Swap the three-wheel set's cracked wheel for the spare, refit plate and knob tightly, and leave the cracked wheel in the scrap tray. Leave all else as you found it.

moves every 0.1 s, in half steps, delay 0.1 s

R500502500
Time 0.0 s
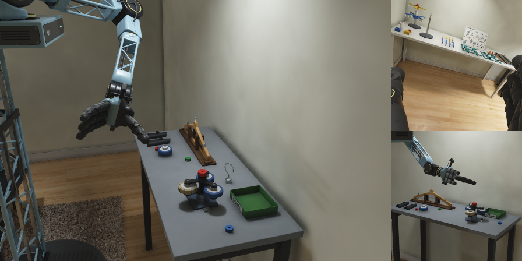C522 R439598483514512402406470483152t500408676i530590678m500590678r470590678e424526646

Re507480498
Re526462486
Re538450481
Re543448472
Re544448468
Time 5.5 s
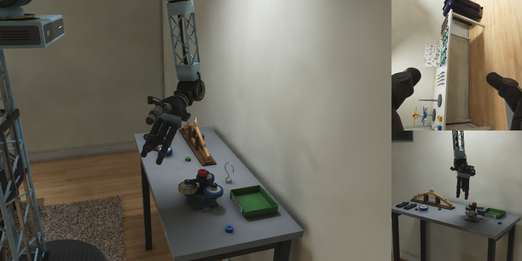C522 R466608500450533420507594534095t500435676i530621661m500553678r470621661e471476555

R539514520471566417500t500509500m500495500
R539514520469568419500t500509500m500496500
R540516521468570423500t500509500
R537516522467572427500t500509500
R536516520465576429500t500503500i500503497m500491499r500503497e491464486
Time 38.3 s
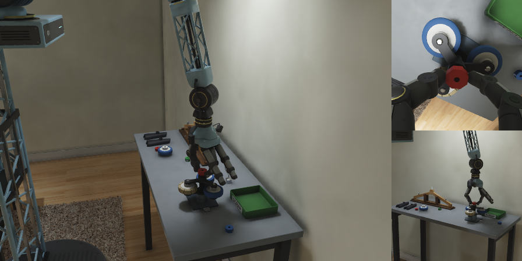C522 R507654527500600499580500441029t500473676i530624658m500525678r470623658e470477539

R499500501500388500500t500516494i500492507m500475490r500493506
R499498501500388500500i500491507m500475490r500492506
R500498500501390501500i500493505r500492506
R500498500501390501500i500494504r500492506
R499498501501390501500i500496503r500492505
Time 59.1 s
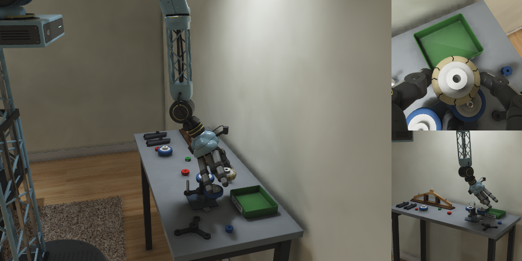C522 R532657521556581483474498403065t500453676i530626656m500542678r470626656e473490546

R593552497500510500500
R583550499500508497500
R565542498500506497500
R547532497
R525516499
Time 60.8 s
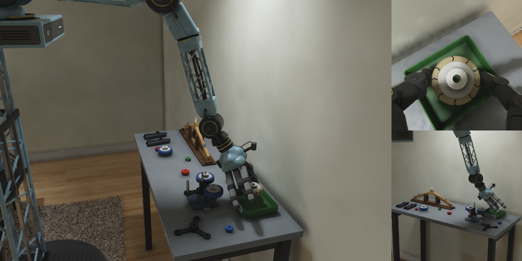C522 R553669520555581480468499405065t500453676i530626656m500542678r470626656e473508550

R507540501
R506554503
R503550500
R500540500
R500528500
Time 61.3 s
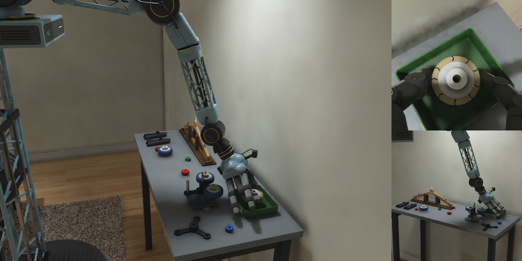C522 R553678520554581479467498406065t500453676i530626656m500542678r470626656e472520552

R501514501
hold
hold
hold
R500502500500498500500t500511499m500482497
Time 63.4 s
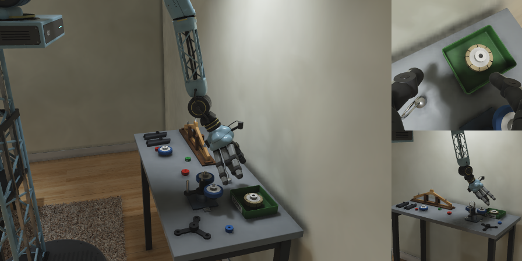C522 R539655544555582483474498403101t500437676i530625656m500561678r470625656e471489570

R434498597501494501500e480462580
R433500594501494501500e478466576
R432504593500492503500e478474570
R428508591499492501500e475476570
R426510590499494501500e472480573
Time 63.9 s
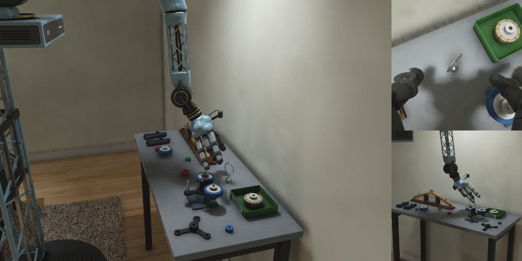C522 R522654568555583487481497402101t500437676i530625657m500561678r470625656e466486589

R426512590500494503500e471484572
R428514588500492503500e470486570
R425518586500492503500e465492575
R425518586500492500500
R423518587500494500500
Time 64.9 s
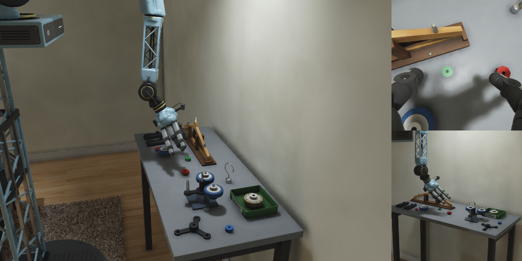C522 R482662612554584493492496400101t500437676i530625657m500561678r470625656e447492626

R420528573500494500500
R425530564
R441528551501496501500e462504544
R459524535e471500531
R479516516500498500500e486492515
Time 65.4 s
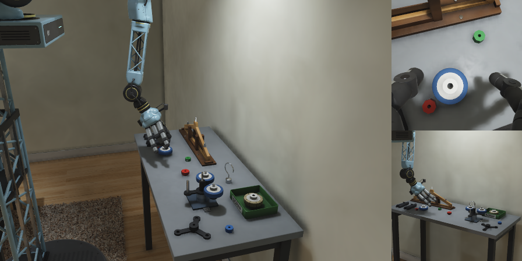C522 R464668628554584495496496400101t500437676i530625657m500561678r470625656e437498638

Re494486503
hold
hold
hold
hold
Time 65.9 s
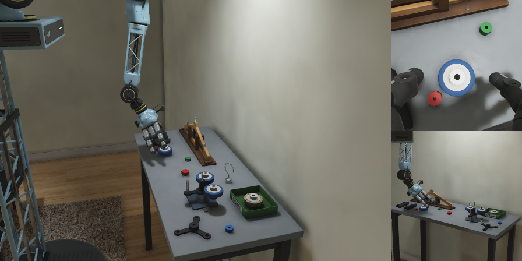C522 R462670630554584495496496400101t500437676i530625657m500561678r470625656e436499639

R504520496t500505500m500497500
R507538496t500509500m500493500
R505548494t500512500m500490500
R503546497m500489500
R499536499m500489500
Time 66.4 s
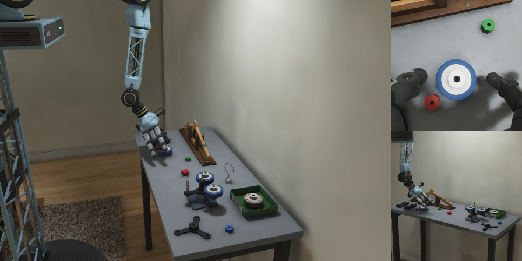C522 R463677629554584495496496400085t500446676i530625657m500554678r470625656e437507638

R500526500t500504500m500489500
R500514500t500506500m500495500
Rt500504500m500499500
Rt500500499m500501500
Rt500507499i500497503m500486498r500497503
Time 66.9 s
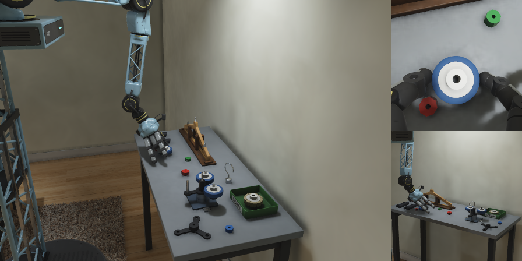C522 R463681629554584495496496400070t500451676i530625657m500545678r470625656e437510638

Rt500516497i500493506m500472493r500493506
Rt500524495i500493506m500463489r500493506
Ri500492506m500468491r500492506
Rt500522496i500492506m500469492r500492506
Rt500520497i500492506m500472493r500492506
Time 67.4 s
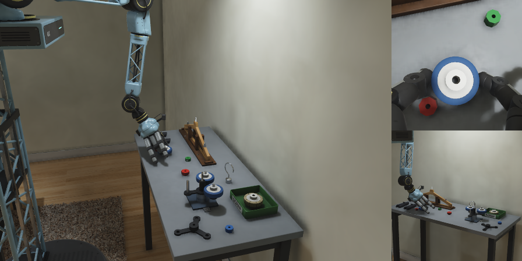C522 R463681628554584495496496400065t500453675i530615665m500541677r470615665e437510638

Rt500518497i500492505m500474494r500492505
R500498500t500517498i500492505m500475495r500492505
R503486497i500492505m500476495r500492505
R504472490t500516498i500492505r500492505e503450500
R510462466i500493504m500476495r500492504
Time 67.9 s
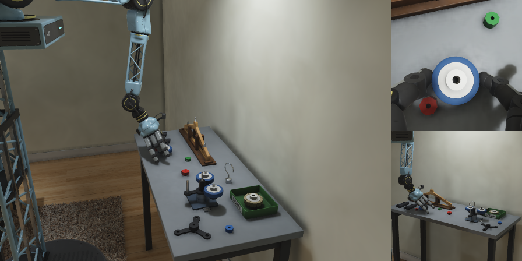C522 R464678628554584495496496400065t500453676i530603673m500541678r470603673e437507637

R515456440
R523458414499502501500t500515498m500477495
R527458404r500497501e551442438
R528464400501504501500i500499500e549444436
R528466397
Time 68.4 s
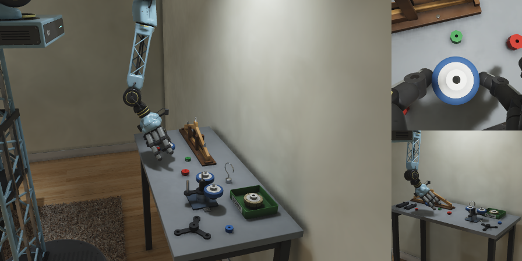C522 R469667608553584494495496400065t500453676i530598675m500541678r470595676e448497625

R529468396i500498500
R528474394500502500500i500497501
R531474397e538458428
R529474396500504500500e533460427
R528476397
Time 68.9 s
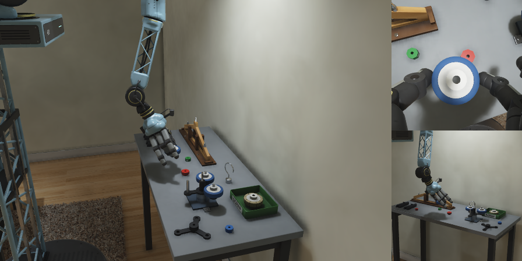C522 R476659581553584494493497400065t500453676i530595676m500541678r470595676e460491605

R531476394499504499500
R529480393e529464414
R528480394500502500500e526460412
R529482396500502500500e523460409
R529484393500504500500e519462410
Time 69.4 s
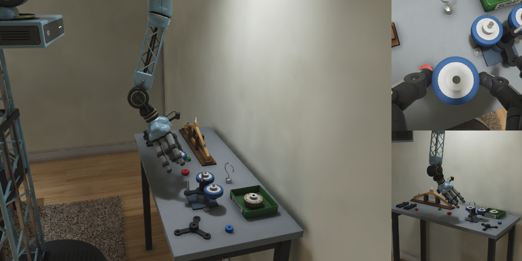C522 R484653554553584492491497400065t500453676i530595676m500541678r470595676e468486583

R529488393e514468412
R529490393500502500500e511468409
R528496400e509474412
R526504406500502500500e506482421
R519516433
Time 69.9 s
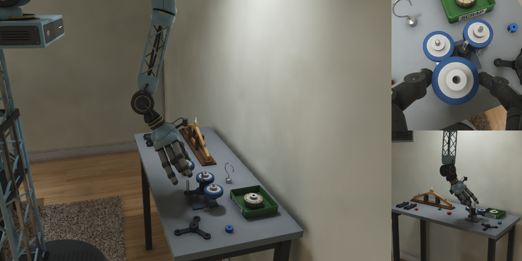C522 R491651528553584492489497401065t500453676i530595676m500541678r470595676e472484560

R510524460
R504520484
R501510496
hold
hold
hold
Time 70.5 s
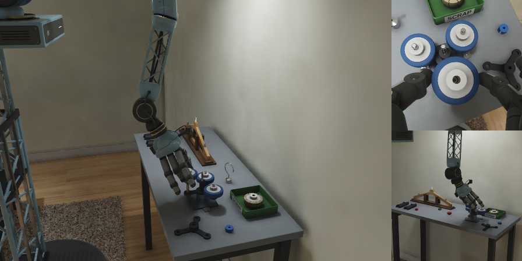C522 R493655523553584491489497401065t500453676i530595676m500541678r470595676e472487555

hold
hold
hold
R500502503
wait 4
R499504499
R499508499
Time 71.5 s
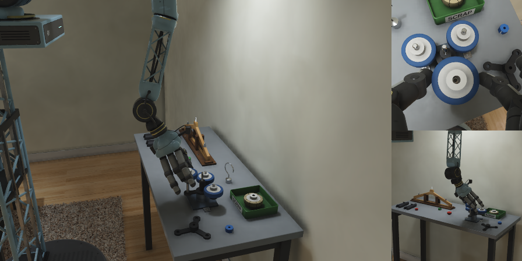C522 R493655523553584491489497401065t500453676i530595676m500541678r470595676e472487556

R500514500
R501524499
R501534499
R500548500e501530501
R500556500e502538504
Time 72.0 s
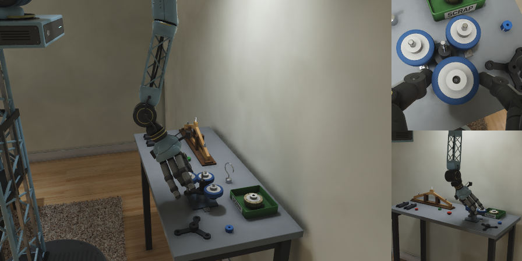C522 R493661523553584491489497401065t500453676i530595676m500541678r470595676e473494555

R500550500e504530501
R500534500e503514497
R500518500e500496500
Re502488504
hold
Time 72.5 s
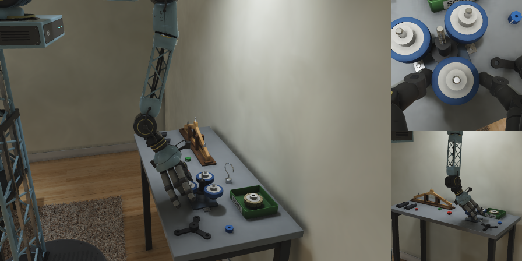C522 R493669523553584491489497401065t500453676i530595676m500541678r470595676e473501555

hold
hold
hold
R500504500500502500500t500508499m500488498
R500502500t500499500m500499500
R500502500500502500500m500501500
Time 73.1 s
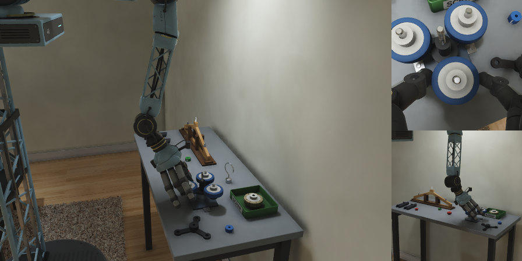C522 R493669523553584491488497401067t500452675i530595676m500542678r470595676e473501556

hold
Rt500499500
R500500500m500501500
R500488500t500495500i500502499m500505500r500502499
R500474500t500493500i500515492m500509500r500515492
R500452497500502500500t500489501i500529481m500502500r500529482
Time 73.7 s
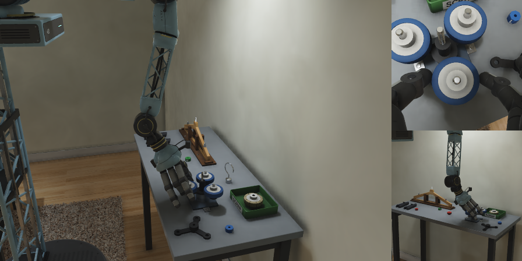C522 R493667523553584490488497401074t500449675i530596676m500546678r470596675e473498556

R501438487t500498501i500521487m500489499r500520487e496418493
R506442459500506500500t500492500i500515488m500502500r500515489e495420473
R511462428500512500500t500497499e496438455
R514492406500522500500t500502499e497470445
R514520403500530500500t500505500m500503500e499496449
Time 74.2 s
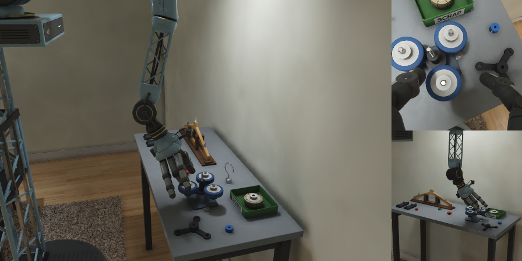C522 R494654513553584487481496402087t500439676i530623658m500549678r470624658e473487548

R514538409499542501500t500506500e501514470
R513544416497550500500t500503500m500495500
R512546429497552500500t500510500i500498502m500484499r500496503
R510546440496548502500t500502500i500501500m500501500r500500499
R510540457496540502500i500500501r500501499
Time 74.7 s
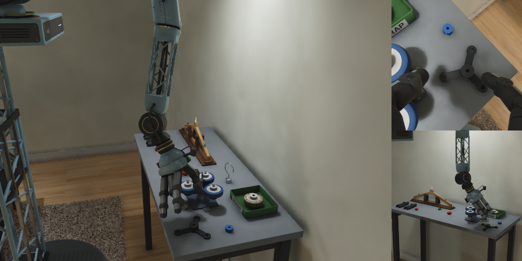C522 R497664491543584468445496416071t500448676i530624657m500542678r470622659e473497543

R506534473497528500500i500501500
R502522489497516500500
R501510496
hold
hold
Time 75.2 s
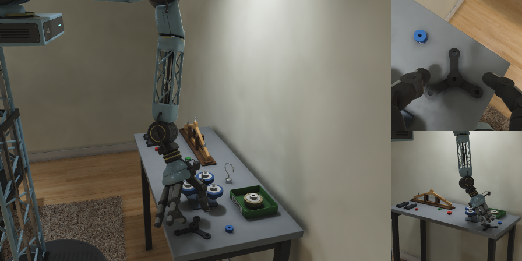C522 R498669485536584459431494427080t500447676i530624658m500551678r470625657e473503547

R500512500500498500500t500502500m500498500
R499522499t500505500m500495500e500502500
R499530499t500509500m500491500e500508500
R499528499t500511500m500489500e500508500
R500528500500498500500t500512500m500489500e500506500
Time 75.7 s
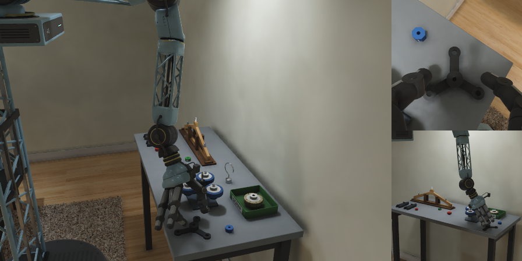C522 R498674485537584459432494427069t500453676i530623658m500544678r470625657e473508547

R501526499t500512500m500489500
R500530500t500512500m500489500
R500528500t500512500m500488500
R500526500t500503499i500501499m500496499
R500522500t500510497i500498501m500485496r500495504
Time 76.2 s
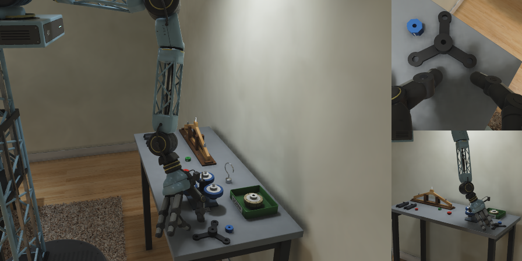C522 R498680485537584460433494426035t500469676i530623658m500527678r470625657e472514546

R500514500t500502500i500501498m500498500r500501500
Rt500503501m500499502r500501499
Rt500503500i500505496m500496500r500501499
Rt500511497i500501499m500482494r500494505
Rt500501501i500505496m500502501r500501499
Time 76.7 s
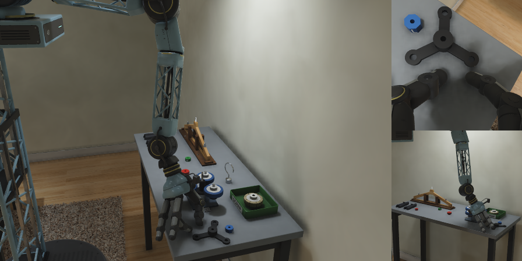C522 R498682485537584460433494426022t500475675i530620661m500520677r470623658e472515546

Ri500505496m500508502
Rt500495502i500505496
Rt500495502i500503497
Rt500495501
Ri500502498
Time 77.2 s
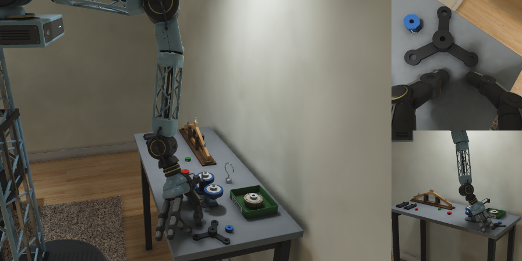C522 R498682485537584460433494426024t500477675i530623659m500524678r470624657e472515546

Rt500495501
Ri500504496
R501502501t500494501m500502500
R503492500t500489501m500505500
R504478498t500485501i500504496m500509500
R518462492t500488500m500511500
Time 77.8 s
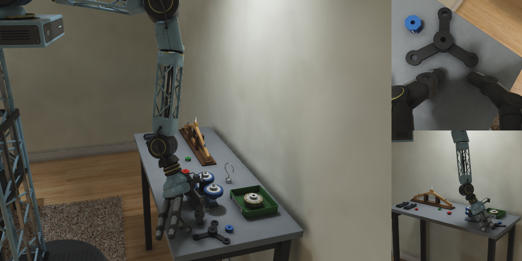C522 R498680485537584460433494426039t500466676i530622660m500528678r470624657e472513546

R532454486500502500500m500510500
R552464480t500497499e503452503
R563480477
R557494480
R543500483
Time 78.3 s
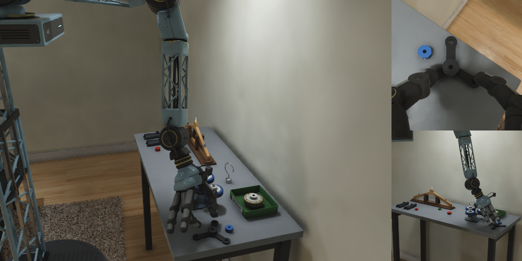C522 R510672481537584459432494427056t500459676i530622660m500538678r470624657e473507545

R522502491
hold
hold
hold
hold
hold
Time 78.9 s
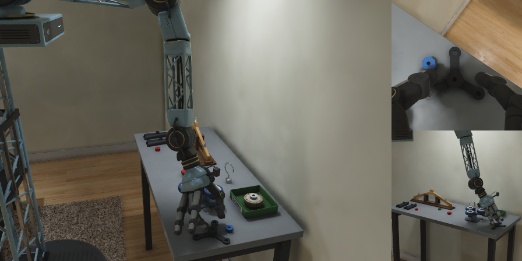C522 R513672480537584459432494427056t500459676i530622660m500538678r470624657e473508545

R500520500t500503500i500503497m500497500
R499536499t500507500m500493500
R499548499t500510500m500490500
R503542500500502500500t500511500m500489500
R500534500t500502500m500497500
